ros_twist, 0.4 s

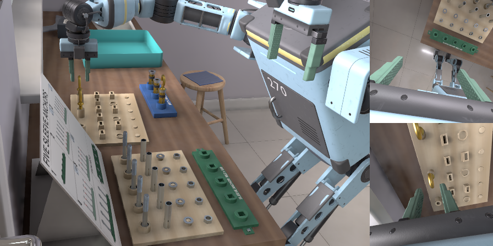R 657 -355 156, -1 -1 -100, -98 19 0, 34. L 367 278 419, 0 0 -100, 0 -100 0, 110. Base. Camera 907 907 689, -40 -79 -47, -91 41 9

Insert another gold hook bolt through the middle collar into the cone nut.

right_twist: {linear: {x: 0.002, y: -0.001, z: -0.056}, angular: {x: 0.03, y: -0.03, z: 0.03}}
right_gripper: {position: 0.034}
left_twist: {linear: {x: 0.000, y: 0.000, z: 0.000}, angular: {x: 0.00, y: 0.00, z: 0.00}}
left_gripper: {position: 0.110}
cmd_vel: {linear: {x: 0.000, y: 0.000}, angular: {z: 0.000}}
